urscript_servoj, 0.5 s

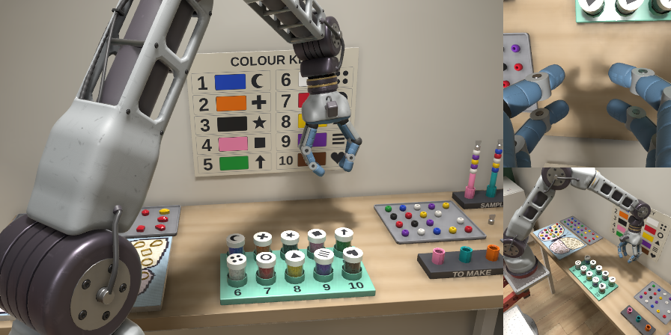R joints 40 32 89 -13 64 -122, 714 -412 159, -20 -10 -97, 3 99 -11, 37, tips 18 -26 146, 18 27 146, -18 26 146, -18 -26 147. Torso joints 345. Camera -156 -170 537, 92 -8 -39, -10 -99 -3
servoj([0.6988, 0.5572, 1.5578, -0.2303, 1.1244, -2.1211])
rq_move(180)
set_thumb([0.018, -0.026, 0.146])
set_index([0.018, 0.027, 0.146])
set_middle([-0.018, 0.026, 0.146])
set_ring([-0.018, -0.026, 0.147])
set_torso([0.345])

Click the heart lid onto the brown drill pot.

halt
